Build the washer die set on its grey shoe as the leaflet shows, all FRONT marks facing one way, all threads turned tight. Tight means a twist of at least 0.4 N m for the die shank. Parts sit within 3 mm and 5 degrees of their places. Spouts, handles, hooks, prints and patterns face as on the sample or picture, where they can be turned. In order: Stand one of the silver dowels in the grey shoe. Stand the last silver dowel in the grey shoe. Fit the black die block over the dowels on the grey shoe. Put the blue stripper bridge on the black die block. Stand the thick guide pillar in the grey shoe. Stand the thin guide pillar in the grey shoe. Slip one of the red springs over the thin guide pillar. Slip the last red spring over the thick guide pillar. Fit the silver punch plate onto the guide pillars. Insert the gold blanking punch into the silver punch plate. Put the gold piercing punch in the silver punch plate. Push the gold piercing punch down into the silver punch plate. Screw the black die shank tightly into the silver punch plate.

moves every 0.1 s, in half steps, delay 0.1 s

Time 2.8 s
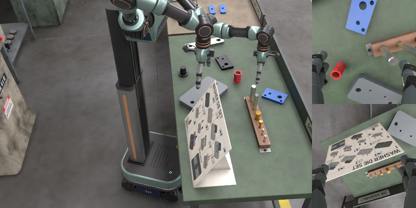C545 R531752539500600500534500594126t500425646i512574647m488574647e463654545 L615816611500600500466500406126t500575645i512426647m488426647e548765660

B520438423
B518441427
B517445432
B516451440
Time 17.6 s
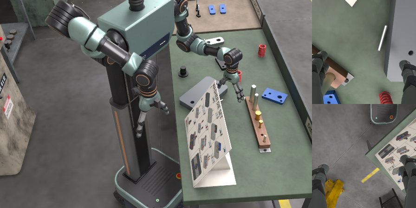C545 R481751480500600500564500576126t500425646i512574647m488574647e417653508 L579841606500600498435501576126t500575645i512426647m488426646e525794668

L513534489
L502520500500502498500
hold
L500500502
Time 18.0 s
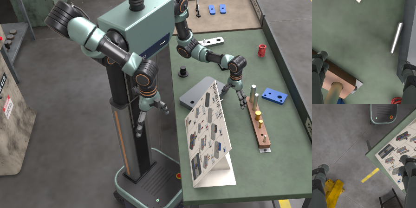C545 R481751481500600500564500576126t500425646i512574647m488574647e417653508 L582847603500600500438500579126t500575645i512426647m488426646e525796658

hold
L500502502
L500510504
L499522506
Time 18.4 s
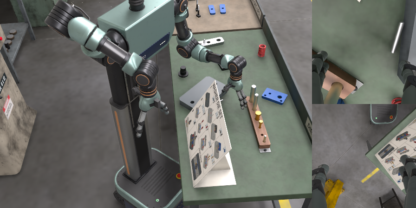C545 R481751480500600500564500576126t500425646i512574647m488574647e417653508 L583847603500600500438500578126t500575645i512426647m488426646e525796657

L499526506502502500500
L499526506
L498522504
L498520502
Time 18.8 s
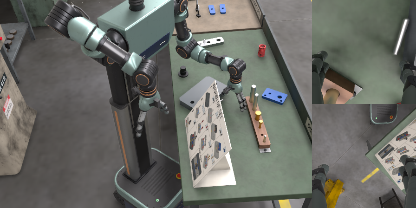C545 R481751481500600500564500576126t500425646i512574647m488574647e417653508 L583853604500600501439499579126t500575645i512426647m488426646e524797657

L498518500
L496514500
L494508497
L491502495
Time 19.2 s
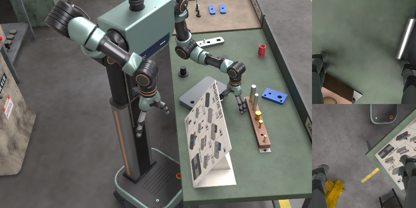C545 R481751480500600500564500576126t500425646i512574647m488574647e417653508 L582857604500600500439500579126t500575645i512426647m488426646e523797656

L491498493500498500500
L493498491
L497498488498498500500
L501498490500498500500
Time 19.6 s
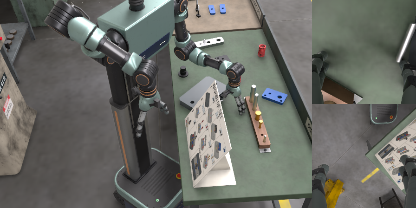C545 R481751480500600500564500576126t500425646i512574647m488574647e417653508 L581857602500600500438500578126t500575645i512426647m488426646e522798654

L503498490500496500500
L501498488
L501498488
L501498490500498498500
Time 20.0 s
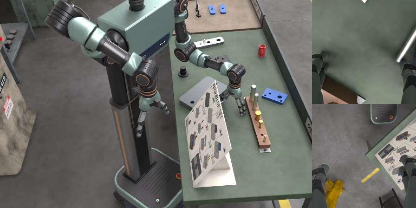C545 R481751480500600500564500576126t500425646i512574647m488574647e417653508 L581857599500600500436500577126t500575645i512426647m488426646e522798651

L501498490
L501500490500498500500
L501500488
L503498490500498500500
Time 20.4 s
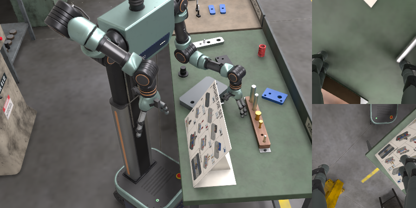C545 R481751480500600500564500576126t500425646i512574647m488574647e417653508 L582857597500600500435500576126t500575645i512426647m488426646e522798648

L501498490500496500500
L501498490
L501498488
L503496488498498500500
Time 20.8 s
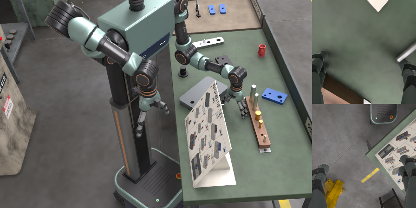C545 R481751480500600500564500576126t500425646i512574647m488574647e417653508 L583857594500600501434499575126t500575645i512426647m488426646e522798645

L501488494
L502476504500498500500
L505464510
L509456509
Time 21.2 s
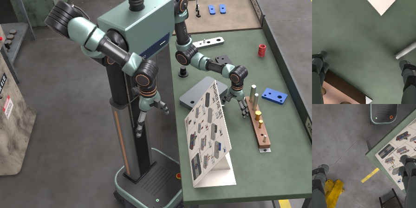C545 R481751480500600500564500576126t500425646i512574647m488574647e417653508 L583854593500600500433500574126t500575645i512426647m488426646e523798644

L509456509
L507464507
L504478504
hold
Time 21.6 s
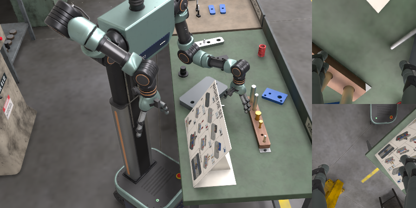C545 R481751481500600500564500576126t500425646i512574647m488574647e417653508 L585846594500600500433500574126t500575645i512426647m488426646e526798646

hold
hold
hold
L494500505500484498500t500495500i500504500m500505500
L492502505500468498500t500488500i500512500m500513500
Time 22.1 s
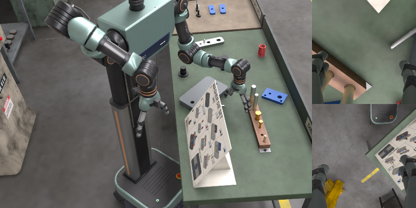C545 R481751480500600500564500576126t500425646i512574647m488574647e417653508 L585845594500600500433500574126t500575645i512426647m488426646e526798646

L488502505500458500500t500488500
L486502505500458500500t500490500i500511500m500512500
L485502507500458500500t500493500i500510500m500512500
L485502507500460500500t500494500i500511500m500512500
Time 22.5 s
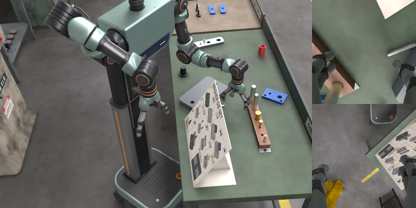C545 R481751480500600500564500576126t500425646i512574647m488574647e417653508 L583846595500600501414500551105t500562646i512440647m488441647e524798647

L485502507500460500500t500494500i500511500m500512500
L483502508500460500500t500494500i500511500m500512497
L483500508500458500500t500493500i500511496m500512492
L483500508500458500500t500492500i500511492m500513487
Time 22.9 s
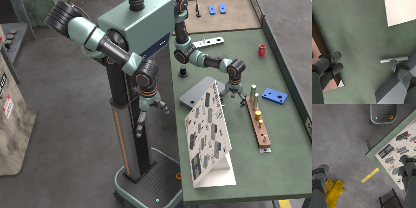C545 R481751480500600500564500576126t500425646i512574647m488574647e417653508 L580847596500600501404500527087t500556646i512451647m488453646e521798648

L483502508500460500500t500491499i500512486m500512486
L483502508500460500500t500491496i500511487m500504493
L483500508500460500500t500491492i500504493m500503495
L481500508500458500500t500491489i500503496m500501499
